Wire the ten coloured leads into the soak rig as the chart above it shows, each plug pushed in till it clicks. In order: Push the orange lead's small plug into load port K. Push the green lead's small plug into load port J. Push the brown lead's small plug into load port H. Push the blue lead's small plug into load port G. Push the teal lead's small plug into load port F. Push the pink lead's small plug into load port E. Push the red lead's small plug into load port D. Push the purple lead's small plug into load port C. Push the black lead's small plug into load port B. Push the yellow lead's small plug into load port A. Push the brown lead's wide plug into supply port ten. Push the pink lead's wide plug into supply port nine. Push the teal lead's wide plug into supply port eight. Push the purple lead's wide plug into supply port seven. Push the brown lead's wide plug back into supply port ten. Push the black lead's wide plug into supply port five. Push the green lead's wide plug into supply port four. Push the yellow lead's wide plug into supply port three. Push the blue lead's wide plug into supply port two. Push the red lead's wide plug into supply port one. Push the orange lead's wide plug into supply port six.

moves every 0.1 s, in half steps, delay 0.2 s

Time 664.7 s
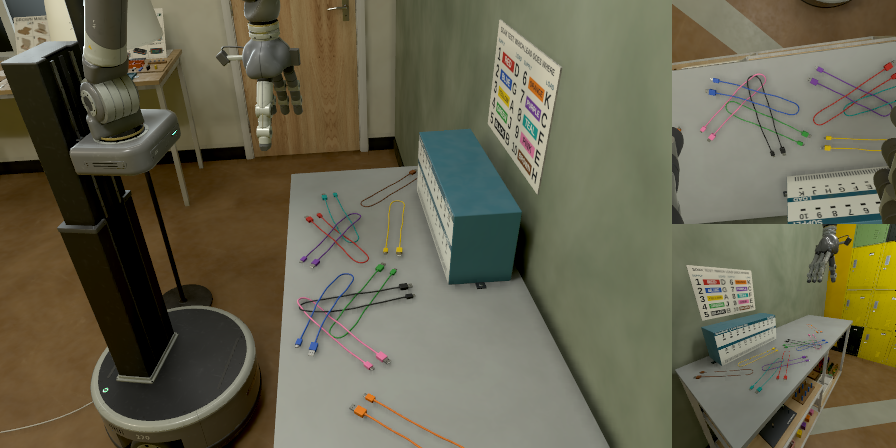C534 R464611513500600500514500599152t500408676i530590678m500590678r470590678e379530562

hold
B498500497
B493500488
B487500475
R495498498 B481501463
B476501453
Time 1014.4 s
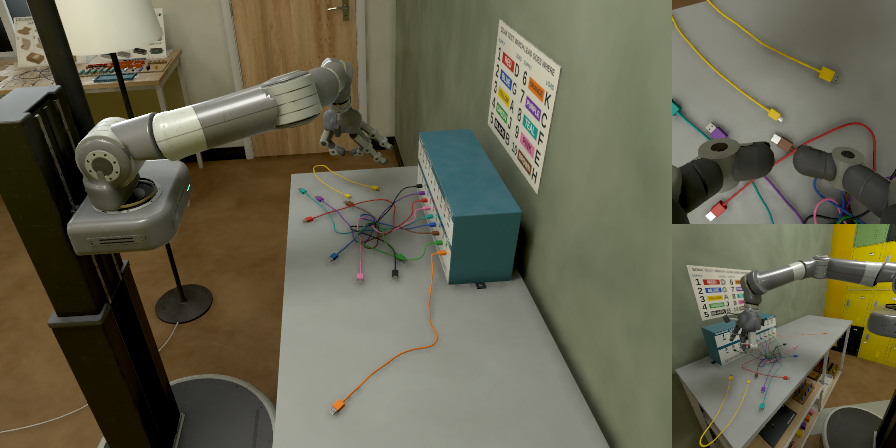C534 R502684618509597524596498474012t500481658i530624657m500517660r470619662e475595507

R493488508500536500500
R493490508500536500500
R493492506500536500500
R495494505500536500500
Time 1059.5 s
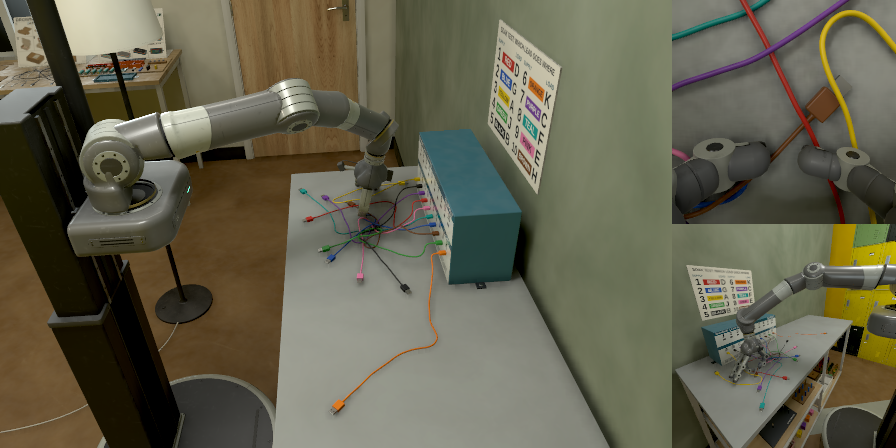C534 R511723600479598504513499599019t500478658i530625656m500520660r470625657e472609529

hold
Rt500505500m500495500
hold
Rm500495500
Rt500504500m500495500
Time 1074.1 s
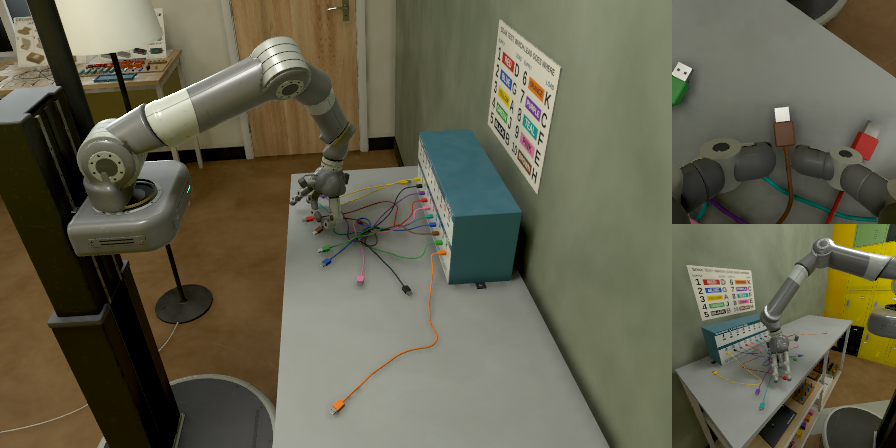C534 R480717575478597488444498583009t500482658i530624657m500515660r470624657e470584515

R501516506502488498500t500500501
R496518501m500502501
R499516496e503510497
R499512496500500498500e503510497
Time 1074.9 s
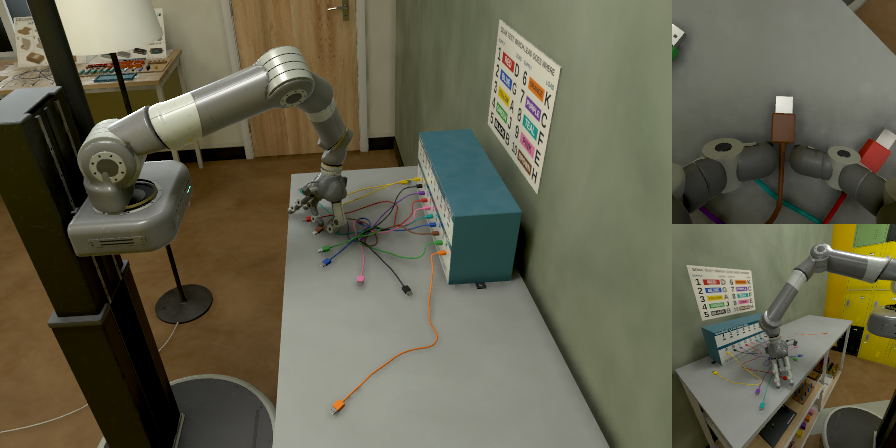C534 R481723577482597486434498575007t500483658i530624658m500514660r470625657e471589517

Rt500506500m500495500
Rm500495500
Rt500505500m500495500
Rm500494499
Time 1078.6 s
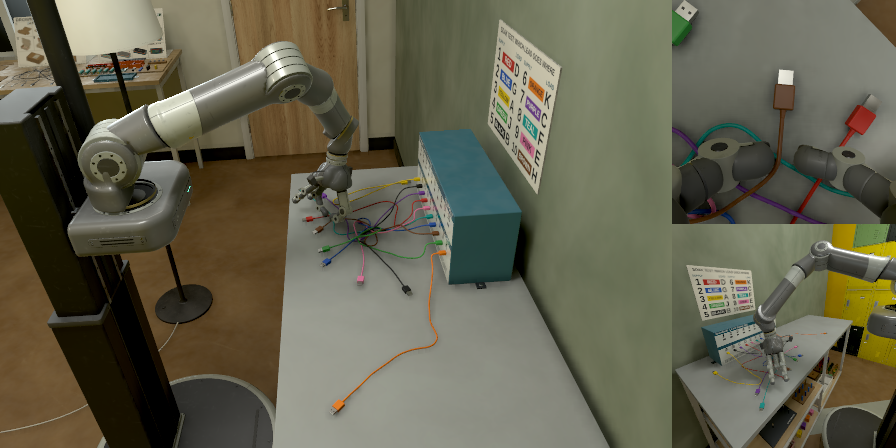C534 R485717581482597486434498575013t500481658i530625657m500517660r470625657e470587519

hold
R489506488508504490500t500501499m500498499
R479514478515508483500t500504498i500496503m500493497r500496504
R479516480512506489500t500502499i500499500m500497499r500499500
R488516490t500505498i500496504m500493497r500496503
R497516497t500500501i500502498m500500501r500502498e505510495
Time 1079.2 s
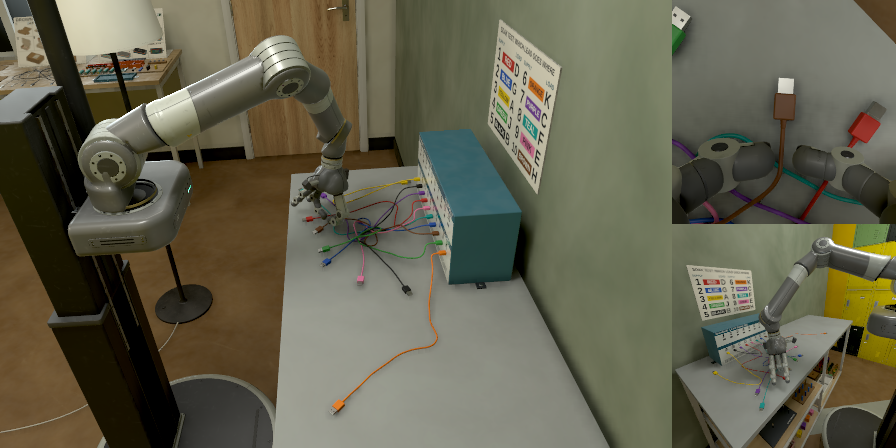C534 R483718579489599492436499577010t500482657i530624658m500515659r470624657e469582516

R498512498500500500500t500503499i500497503m500495498r500498502e505510497
R498506498t500499501i500502498m500503502r500503498
hold
Rt500499501i500505496
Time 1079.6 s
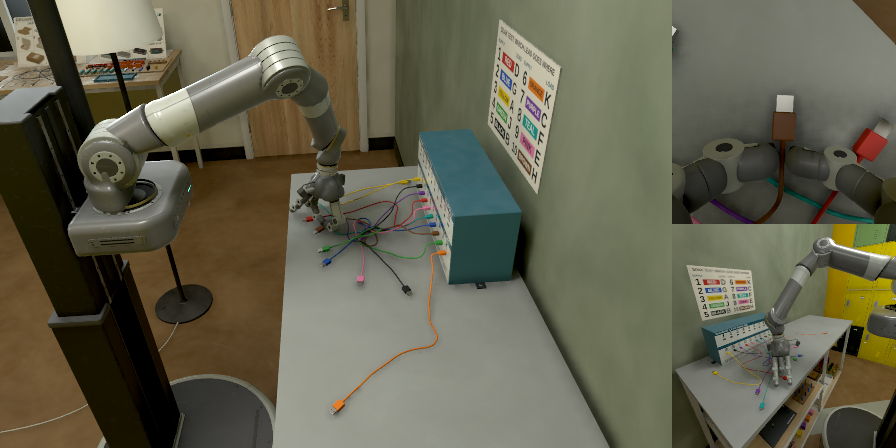C534 R481722578490599494437498577003t500484657i530620661m500511658r470623658e469583515

Rt500504501i500504497m500497501
hold
Rt500505500m500495500
Rt500505500m500496500
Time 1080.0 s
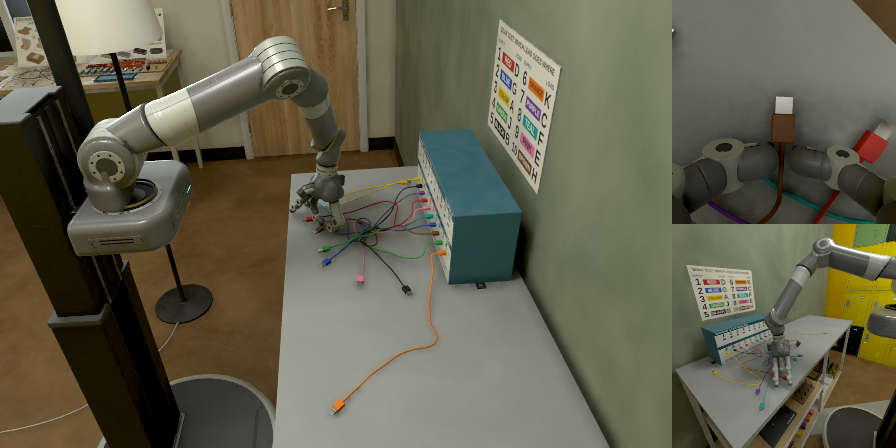C534 R481722578490599494436498577005t500484658i530624658m500513660r470625657e470583515

Rm500495500
R500494498t500505500m500494500
R500486500498500500500t500503499m500498499
R502482500493500508500t500505496i500499500m500493495r500498501
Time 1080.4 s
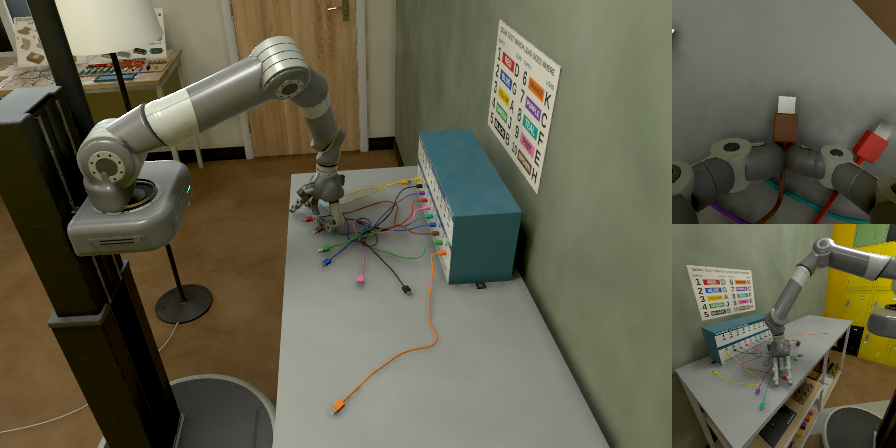C534 R481722578490599494436498577000t500489659i530624658m500509661r470625657e470583515

R502480502489500515500i500498502m500492495r500496503
R502488502i500497502r500495504
R500496502497500503500t500505497i500499501r500494505
Rr500494505
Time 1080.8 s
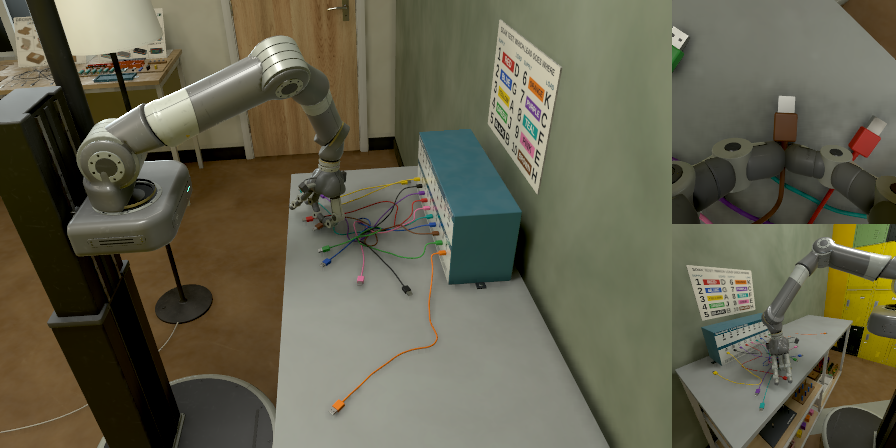C534 R482718577485598490436498577000t500489659i530620661m500509661r470622659e470583515

Rt500506496i500499500m500491495r500493506
Ri500498501m500490495r500492505
Rt500507496i500497502m500489494r500494504
R500486500498496498500i500492505
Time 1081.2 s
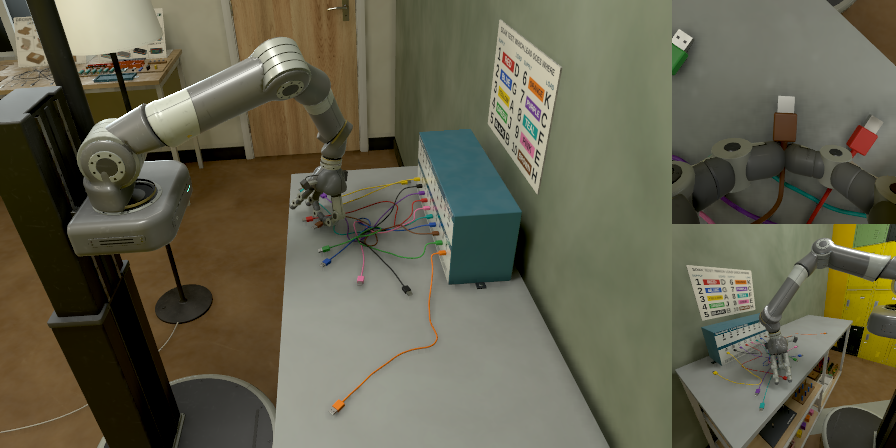C534 R482718578483598488436499577000t500489659i530618663m500509661r470616664e470584516

R502464498491488498500t500508495i500492505m500488493r500493504
R505448495487482495500i500492505m500487493r500492504
R508442490483476489500t500509494i500492505m500486492r500492504
R513446483479472488500i500492504r500495503
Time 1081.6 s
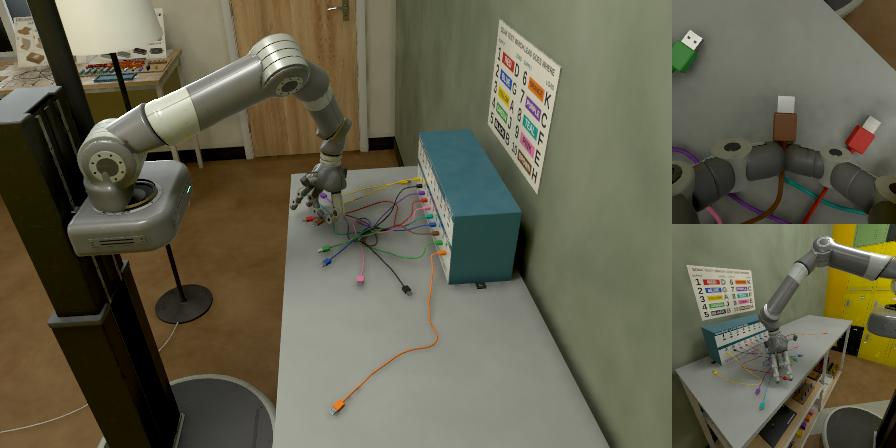C534 R482714577485598485433501574000t500489659i530610668m500509661r470609669e468581517

R516452478479472486500t500510494i500495503m500485491r500498501e476468523
R517458476481472486500i500499501r500501500
R518464471481472486500t500511493i500502499m500484490r500502499
R518468471482472483500i500502499m500483490r500503499
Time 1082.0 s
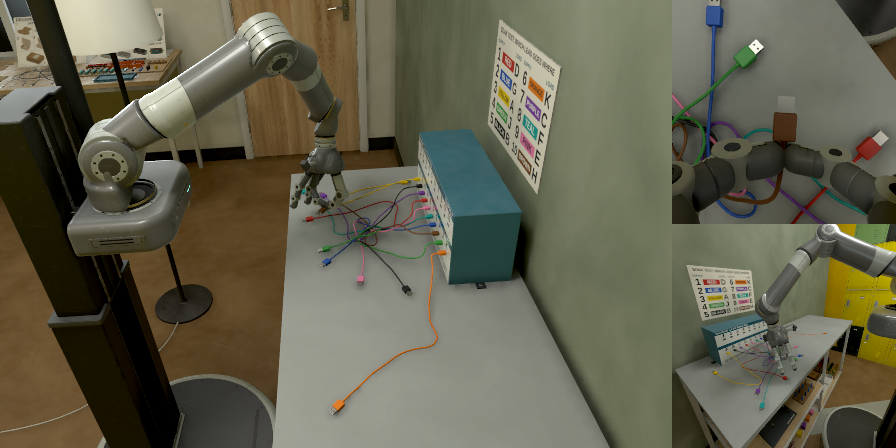C534 R485702574498595470421517558000t500489659i530601673m500509661r470601673e463573523

R520470471484470481500m500482489r500502499
R522470469484470483500t500512492m500482488
R523472466486470483500m500481488
R523472466488470484500t500513491i500498501m500480487r500497501e483472489
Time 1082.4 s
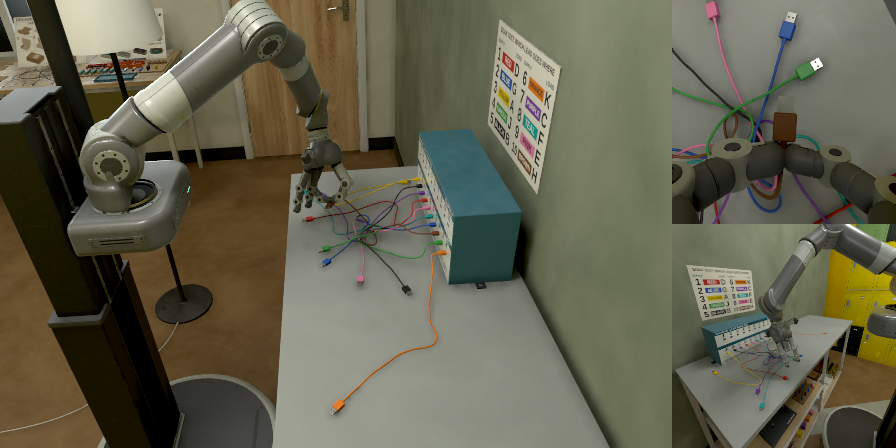C534 R489695568515591460414532540000t500489659i530603672m500509661r470603672e457565525

R523472466489468486500i500496502r500495502e486474481
R525474464491466486500i500495503r500495503e484472475
R525476462491466488500t500510494i500494503m500485491r500494503
R525476462492466491500t500509494i500495502m500486492
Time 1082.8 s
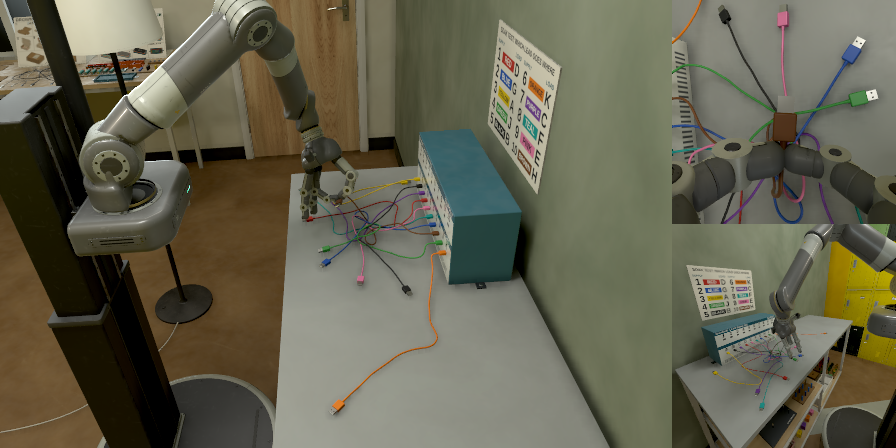C534 R496688560538582458412546511000t500489659i530602673m500509661r470601673e453559523

R525476462492464493500t500510494m500485491
R526476462493464495500t500511493i500498501m500483489
R526478460493464495500t500513491m500480487
R528482459493464497500t500514490m500478485e488478443
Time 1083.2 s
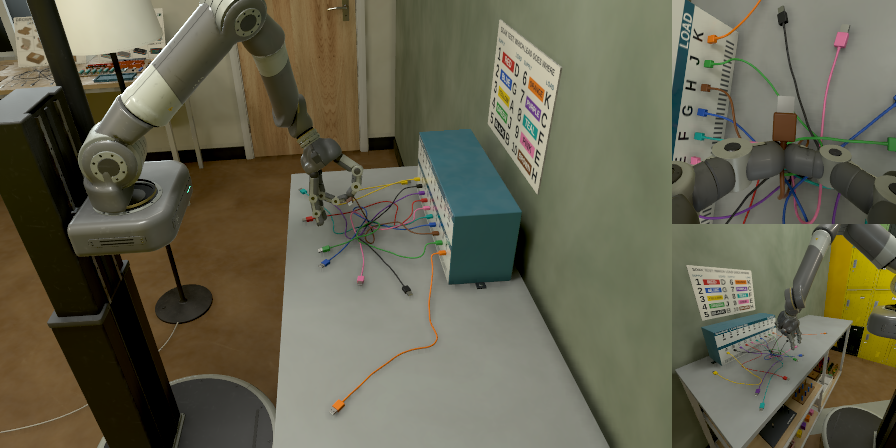C534 R502683552555577466416553485000t500489659i530596676m500509661r470596676e450552515

R528482461494464499500t500516489m500476483e487480439
R528482461492466502500t500517488m500474481e481480443
R528484461490466502500
R528484461488466503500
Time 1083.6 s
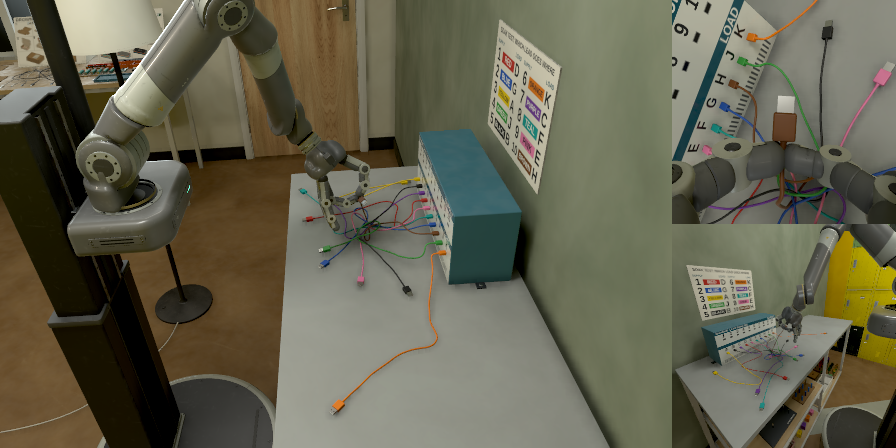C534 R508678543564574478425552459000t500489659i530595676m500509661r470595676e446547503

R528486461487466505500
R529488463485466505500
R529490463483468506500
R527490465481470506500
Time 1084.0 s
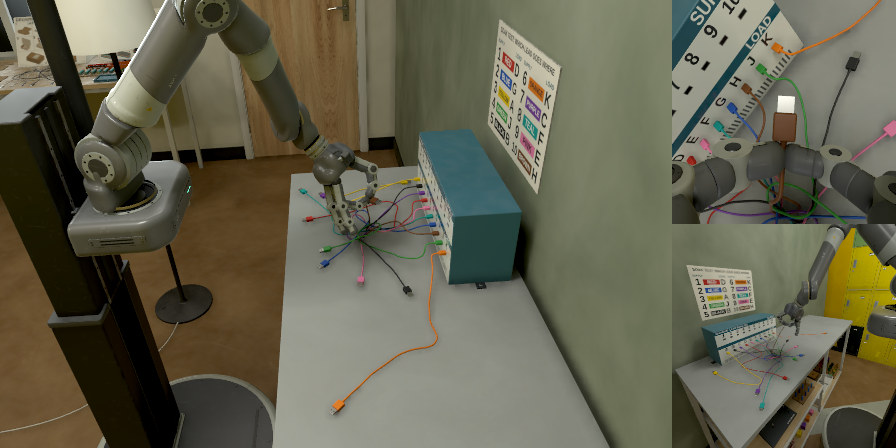C534 R515675535566574488438545436000t500489659i530595676m500509661r470595676e442543493

R527492465479472507500
R527496465477474507500
R528498469477474505500e502502489
R531500471476474503500e508506490
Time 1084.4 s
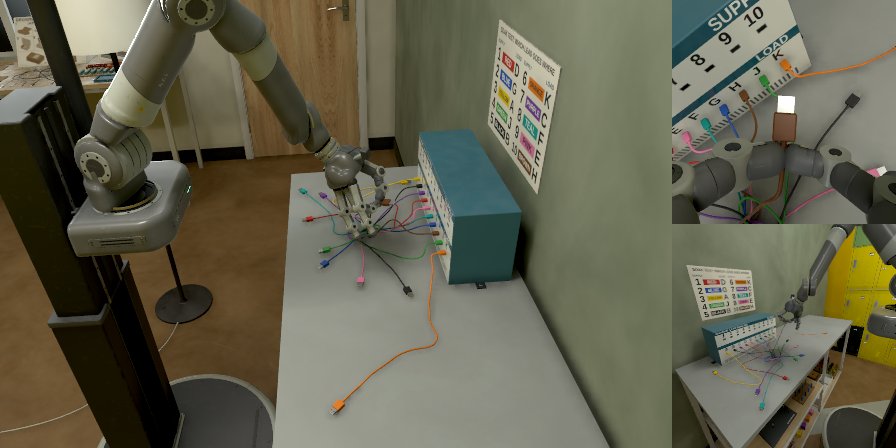C534 R521673527565576492453531417000t500489659i530595676m500509661r470595676e438541488

R533504474476474503500e511510494
R539512479476474501500
R548522486475474499500
R552532493477476499500
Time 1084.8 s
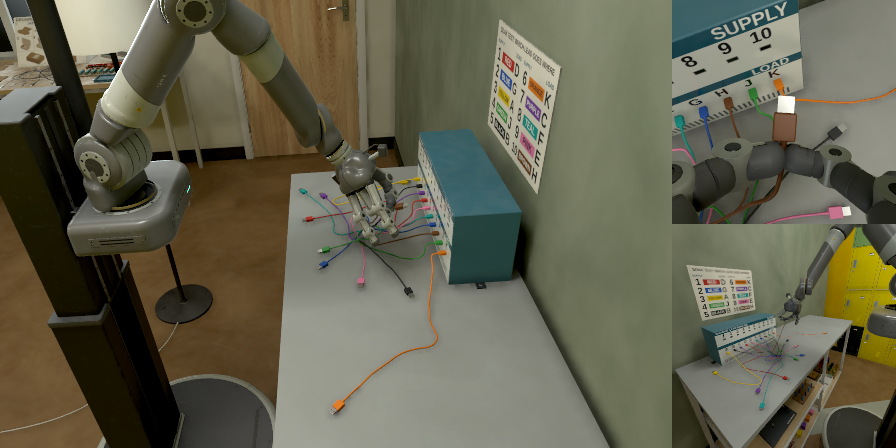C534 R528673521564577491471513405000t500489659i530595676m500509661r470595676e440542486

R553538499483482498500
R547538500489488498500
R539532502494492499500
R525522501496496499500
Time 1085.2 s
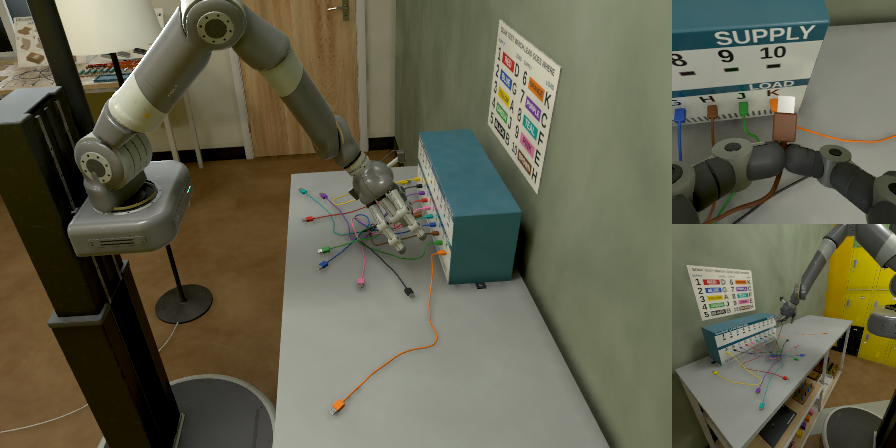C534 R539680518566575490488497401000t500489659i530595676m500509661r470595676e448550486

R511508502
Rt500516489i500499500m500476483r500499501
Rt500512492i500497501m500481488r500497502
Rt500509494i500497501m500486492r500496502
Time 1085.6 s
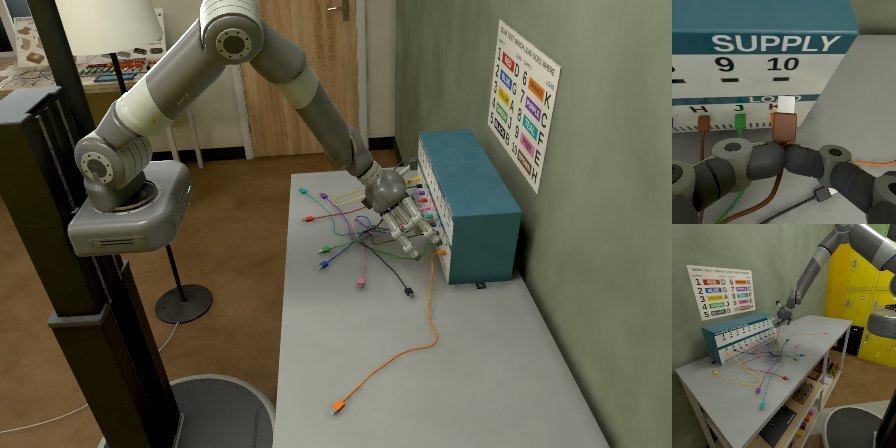C534 R545685519566574489492493401000t500489659i530595676m500509661r470595676e454555487

R502502500t500507495i500499500m500489493r500498501
R508506498t500506496m500491495
R512510497t500505497i500502499m500492496r500502499e510514490
R514510497i500506498m500493496r500505497e512516491
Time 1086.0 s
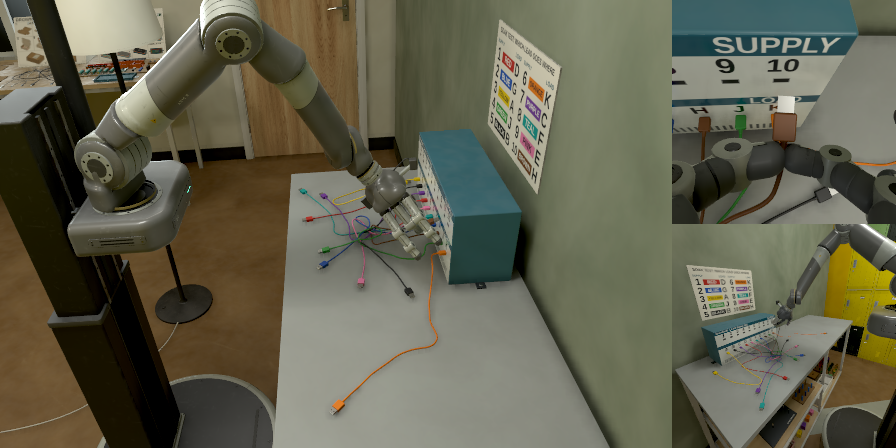C534 R545685519566574489492493401000t500489659i530592677m500509661r470592678e454555487

R514510497t500504497i500509496m500494497r500509496
R514508499i500511495r500511494
R510508500i500510495r500510495
R508506498i500508496r500508495
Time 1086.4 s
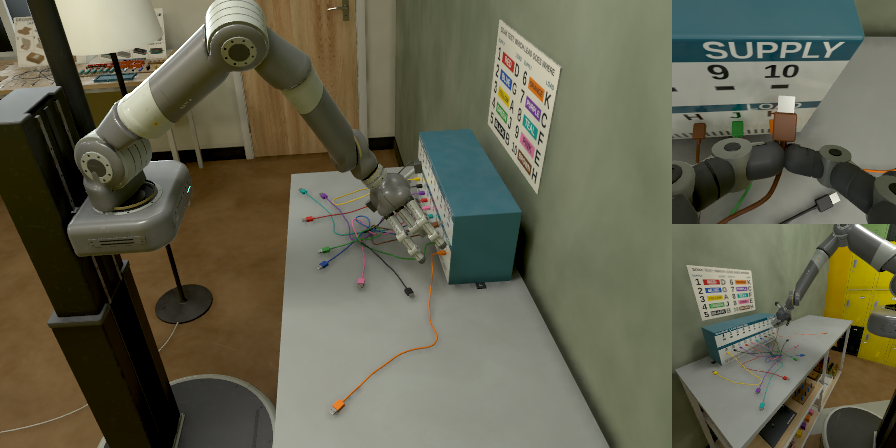C534 R548687518566574489492493401000t500489660i530597675m500509662r470597675e456558486

Ri500505497
R502500500i500503498r500503498
Rr500502499
Ri500501499
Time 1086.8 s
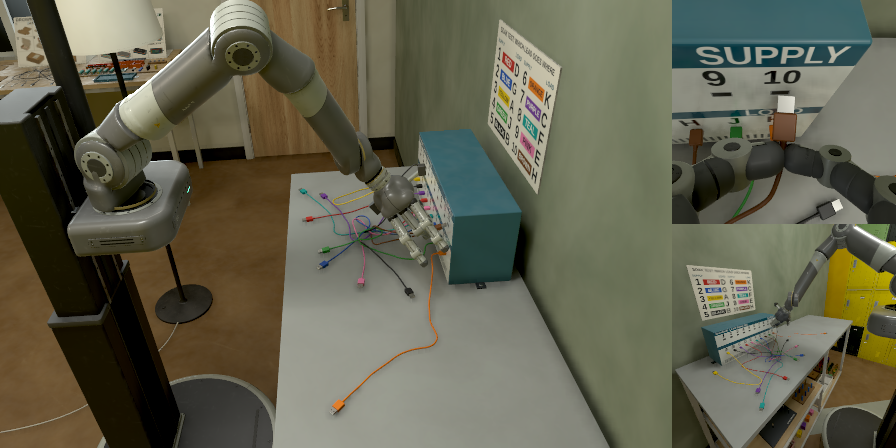C534 R550689518566574489492493401000t500488660i530608670m500509662r470608669e457560486

Ri500501499
R500500500
R502502502
R503504503
R505504503
R505506503
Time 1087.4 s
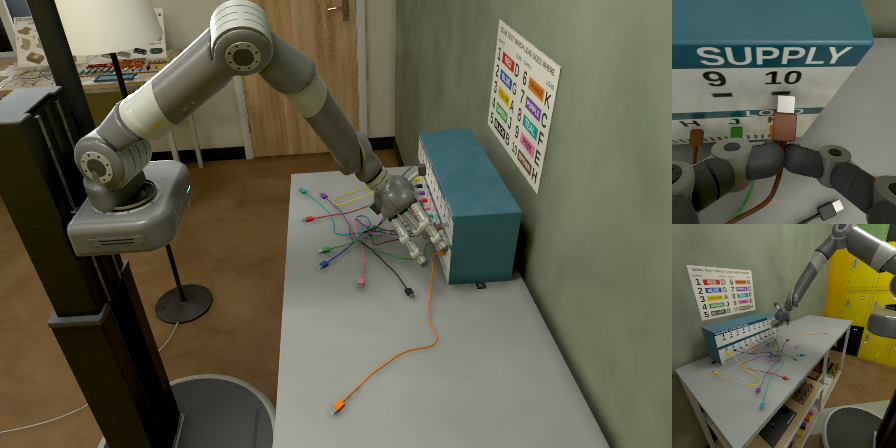C534 R550689518566574489492493401000t500488660i530610668m500509662r470610668e458560486

R505508503
hold
R502500502
R504496499
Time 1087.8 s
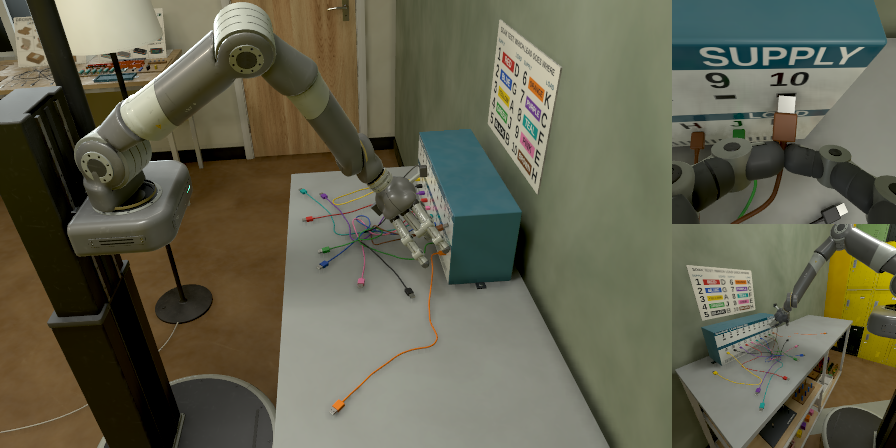C534 R551690519566574489492493401000t500488660i530610668m500509662r470610668e459562487

R504496499
R502496498501498494500
R501494496501496484500
R501492496501494477500
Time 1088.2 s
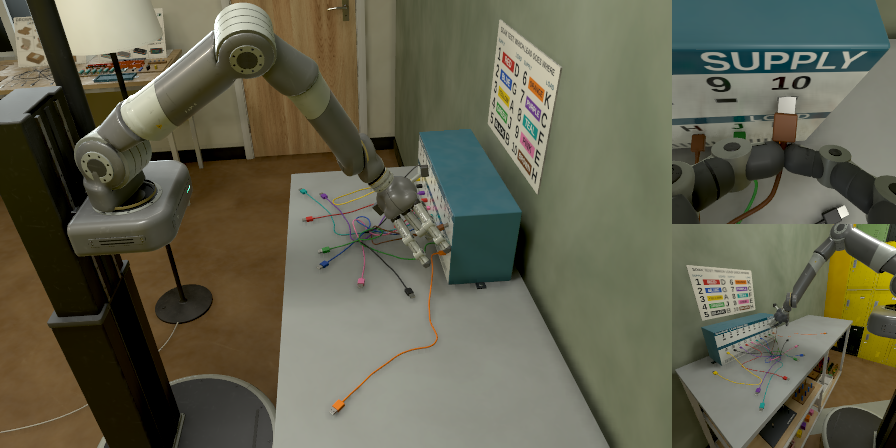C534 R552690519566574489492493401000t500488660i530610668m500509662r470610668e459562487

R501490496501492477500
R501490496501492477500
R503488497501492475500
R507488496503494475500
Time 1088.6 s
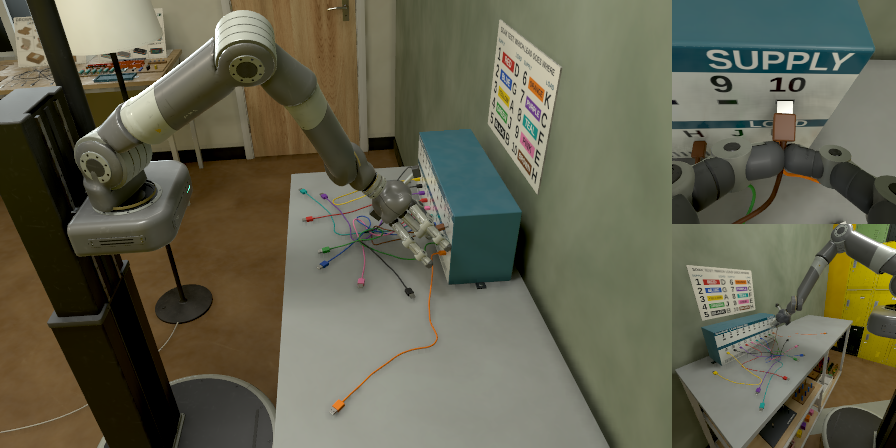C534 R552689519576564493495494400000t500488659i530610668m500509662r470610668e459564481

R509488496503494475500
R510488498502494479500
hold
hold
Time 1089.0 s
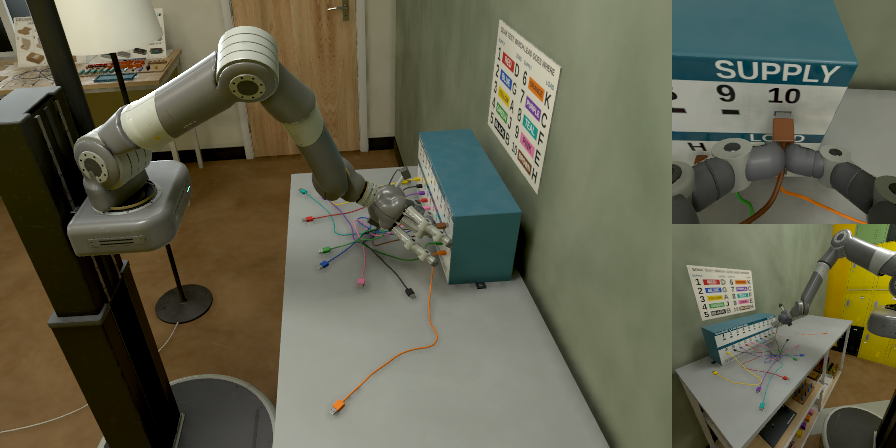C534 R552686518587550498500496400000t500489659i530610668m500509662r470610668e461569474

hold
hold
hold
R506500499
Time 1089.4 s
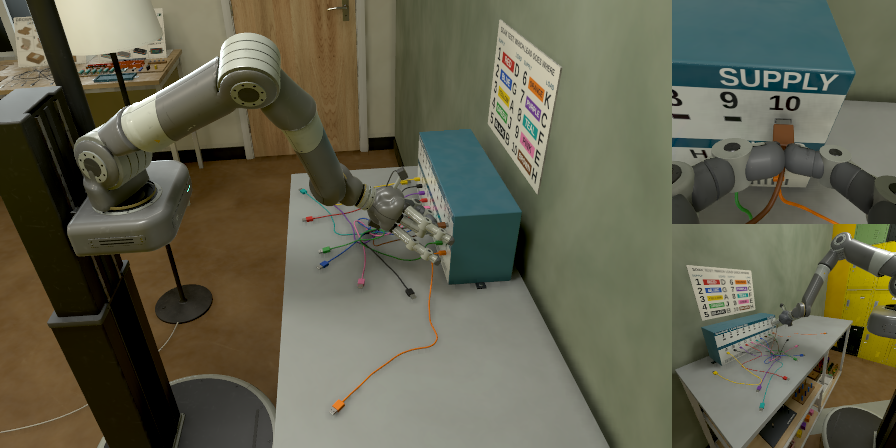C534 R553685518589546499501497400000t500489659i530610668m500509662r470610668e462571473

R510500498
R512502499
R512502499
R514500499
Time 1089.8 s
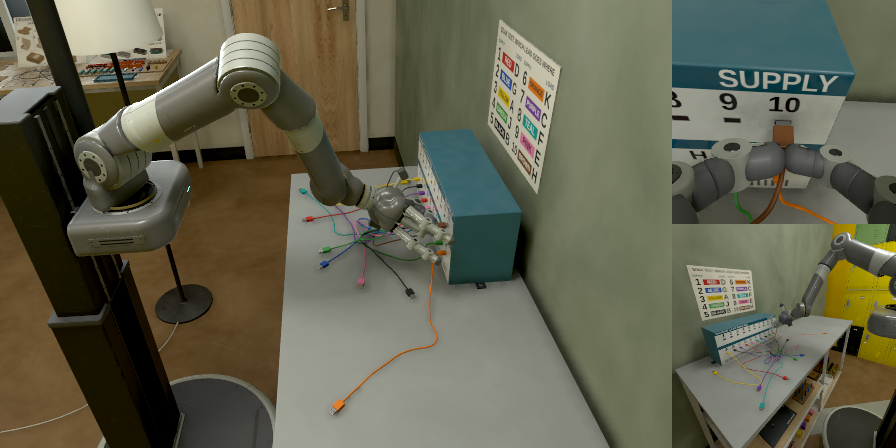C534 R553685518589546500501497400000t500489659i530610668m500509661r470610668e462571473

R516500499
R518502498
R520502498
R522500499
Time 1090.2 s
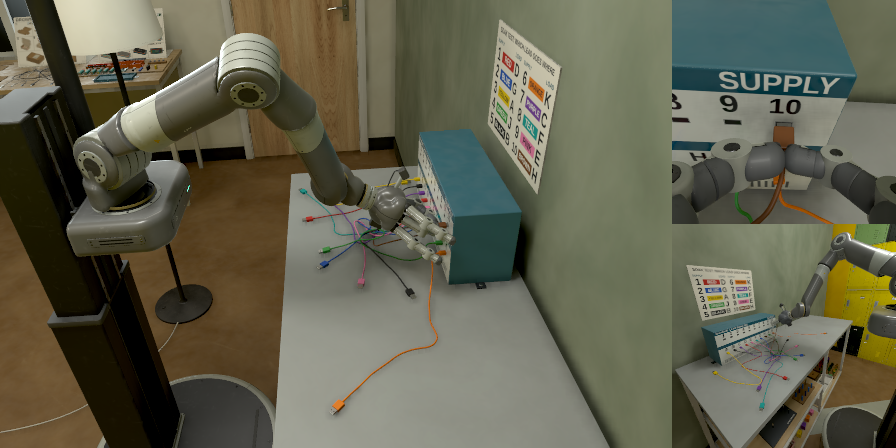C534 R554685519589546500501497400000t500489658i530610668m500509661r470610668e462571473

R522502499
R516504499
hold
hold
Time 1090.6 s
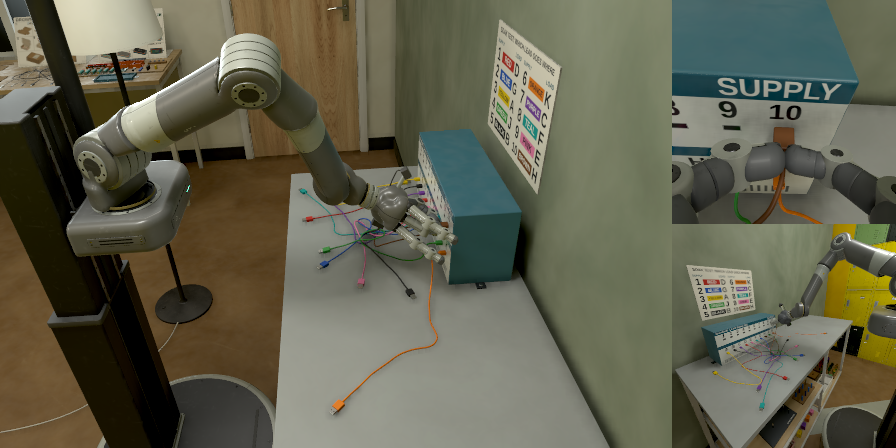C534 R555685519589546500501497400000t500489658i530610668m500509660r470610668e462571473

R510502498
R506502499m500494498r500501499
R502502500t500501499i500504497m500497498r500504497
R500502500t500496499i500510493m500503499r500510492
R496502499t500493500i500513490m500507499r500513490
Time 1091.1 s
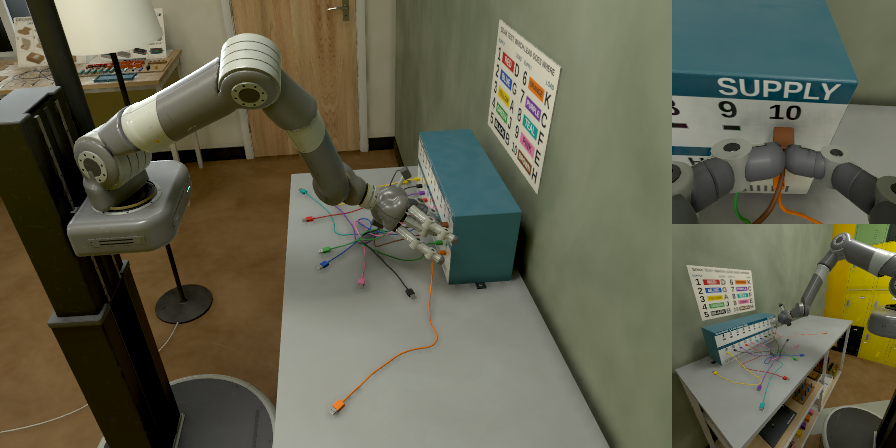C534 R555684519589545500501497400000t500489658i530610668m500509661r470610668e462571473

R490500500t500493500i500510492m500507500
R477498499500500510500r500506495
R465498497499502523500
R458494497499502531500
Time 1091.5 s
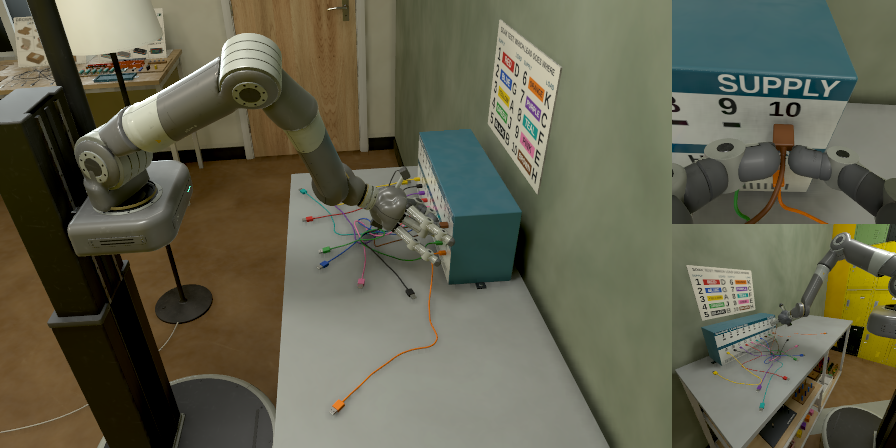C534 R554685519589546499501497400007t500484658i530622659m500514660r470622659e462571473

R461492498500502537500i500501499
R465488499500502539500
R472482502500502539500
R480474502500502529500
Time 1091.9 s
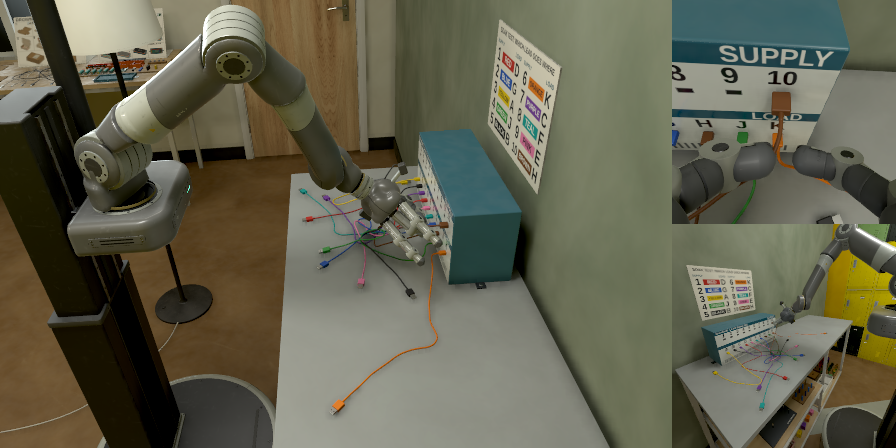C534 R545684518577563498500496400011t500482657i530624657m500516660r470624657e455559478

R488468503500502518500
R490470500499504515500
R490468500499504513500
R490468502501504512500
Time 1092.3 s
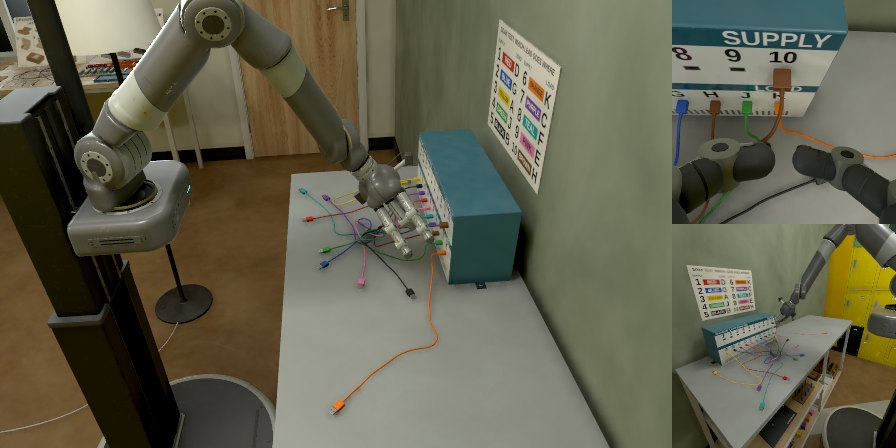C534 R540679518563578497499497400011t500481658i530625657m500516660r470624657e446547489

R484470503501514506500
R474476504500526498500
R470492504496532493500
R475510505495532487500
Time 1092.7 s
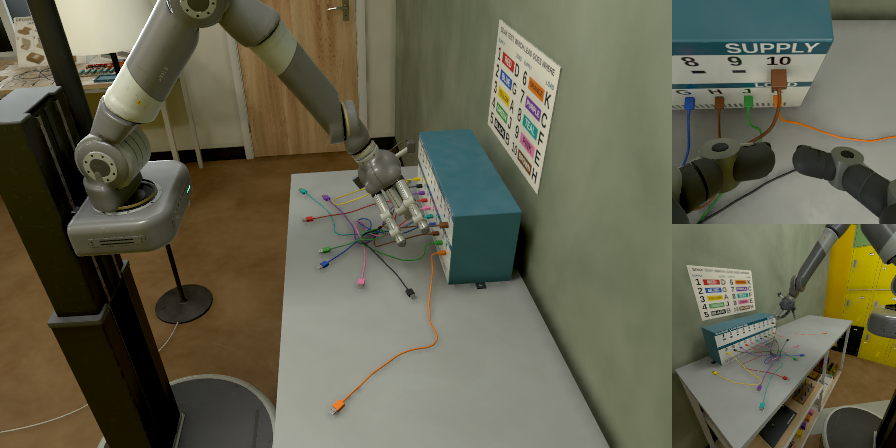C534 R537672518557582494493497400011t500481658i530625657m500516660r470624657e439541496

R478522505494532483500
R478528505494532483500
R477532507493534485500
R477532507493536487500
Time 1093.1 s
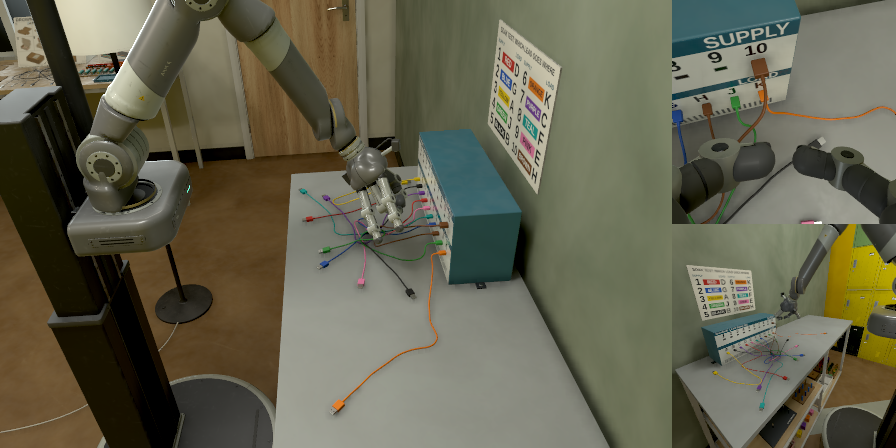C534 R532673519561576478469497405012t500481658i530625657m500516660r470624657e439541504

R479532507494536489500
R479532507494536493500
R478530505497538497500
R479530507500538500500
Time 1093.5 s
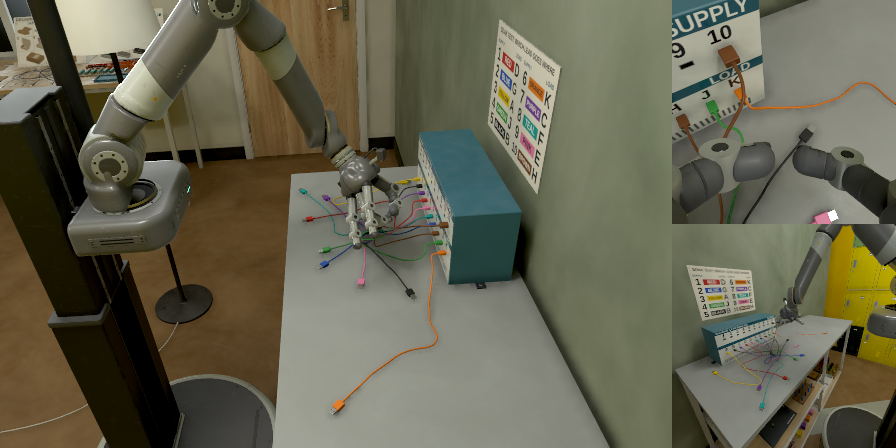C534 R527680520559569459445498416012t500481658i530625657m500516660r470624657e445547516

R479530507500538502500e526538525
R480530504503538503500
R482528504505536505500
R482526504510534506500
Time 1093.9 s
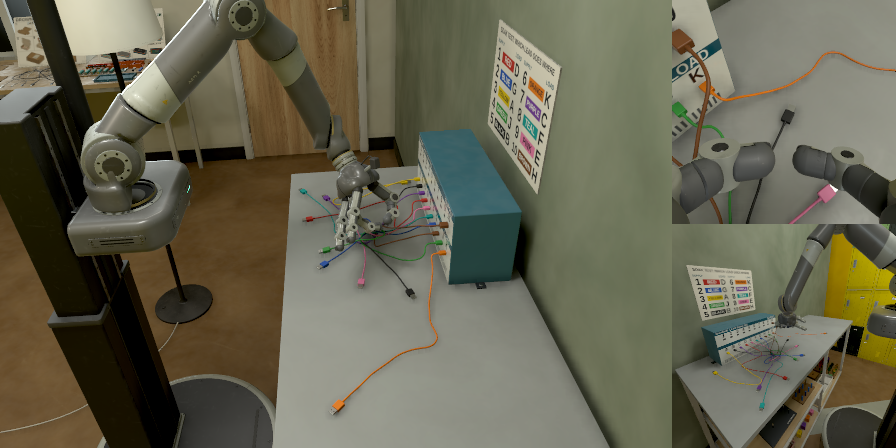C534 R522686520546569443423498436012t500481658i530625657m500516660r470624657e450556524

R482526502512534508500
R484526499516534507500
R484526501518532506500
R484524501520530506500
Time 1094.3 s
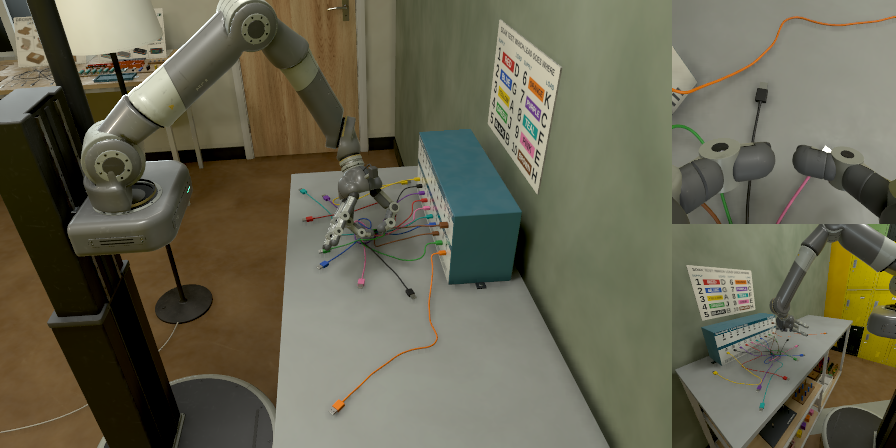C534 R517693521526574438409498459012t500481658i530625657m500516660r470624657e455562525

R485522499522530506500
R485522499526528505500
R485526499528526504500
R485532497527526502500
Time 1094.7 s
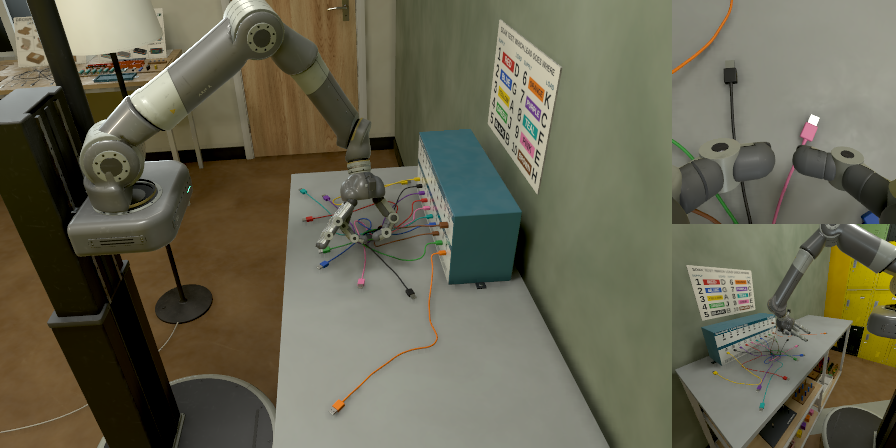C534 R513698521509583446402498482012t500481658i530625657m500516660r470624657e458564520

R485542499527526500500
R487550499524524499500
R491554498520520500500
R496548499516514499500
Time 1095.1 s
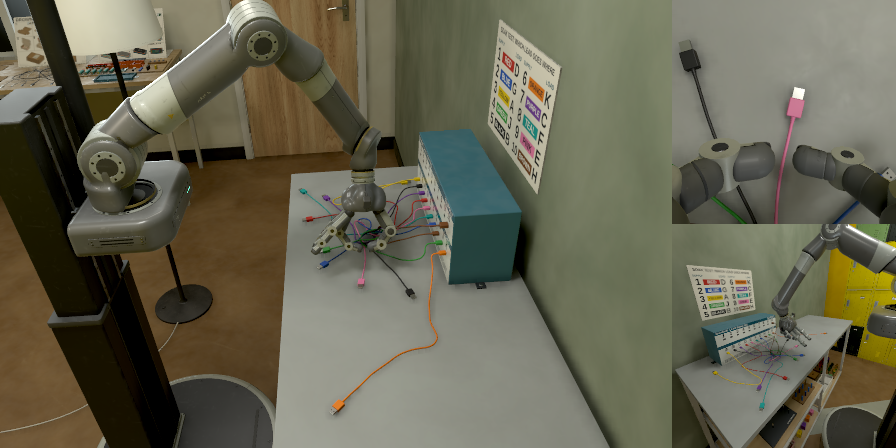C534 R509706522498593463400499502012t500481658i530625657m500516660r470624657e461565511

R498534498510508500500
R498514500
hold
hold
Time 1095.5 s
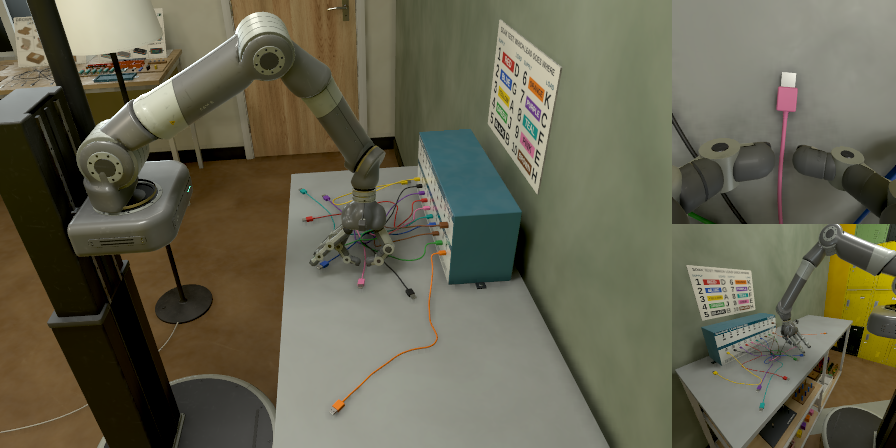C534 R508716522495596474401498514012t500481658i530625657m500516660r470624657e464570505

R500500498
hold
hold
hold
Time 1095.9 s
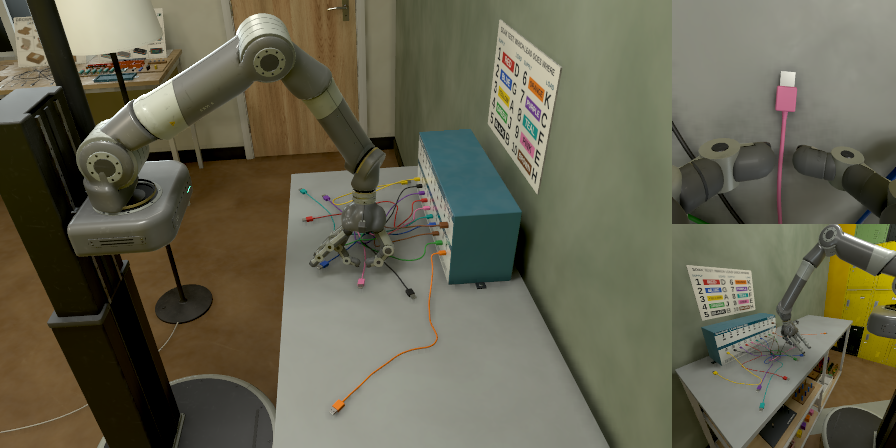C534 R508717522495597475401498514012t500481658i530625657m500516660r470624657e465570505

R500502498
hold
R500500500
hold
R500500500500498500500m500499500
R498506492500492500500t500502499i500498502m500497498r500498502
R495512487500484502500t500500501i500500501m500499500r500501500
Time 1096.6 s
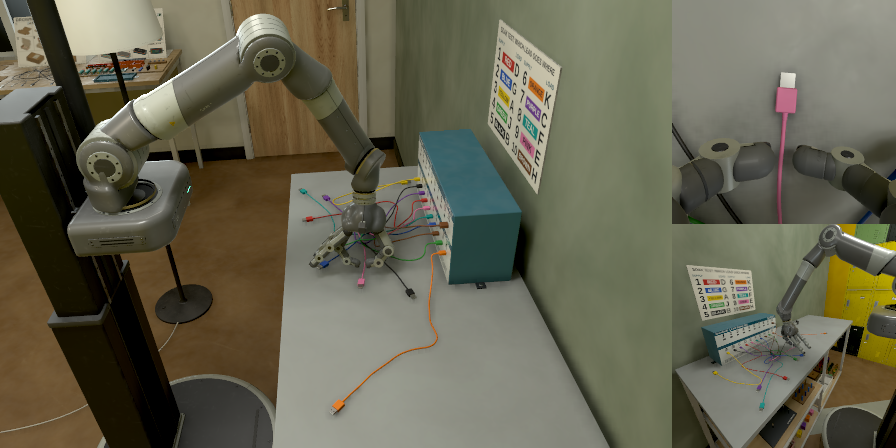C534 R508717522495597475401498513012t500481658i530625657m500516660r470624657e465570505

R494514483501482504500t500502500i500499501m500497499r500499501
R496514482501482504500t500503499i500494505m500495498r500493506
R497516486t500501500i500501499m500501501r500501500
R498518492r500502498
